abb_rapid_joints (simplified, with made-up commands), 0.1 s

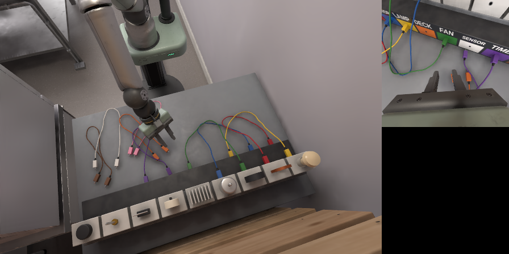R joints 28 31 25 109 23 17 -57, 629 -12 84, 48 26 -84, 46 -89 -1, 32. Torso joints 470. Camera 873 6 804, -35 10 -93, 29 96 0
MoveAbsJ [28.4,31.4,25.4,108.8,22.7,16.9,-56.9], v10, fine, tool0;
g_MoveTo 32.3;
Set_torso [469.7];

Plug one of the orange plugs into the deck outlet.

MoveAbsJ [34.6,33.1,28.4,109.7,21.9,17.2,-62.5], v300, fine, tool0;
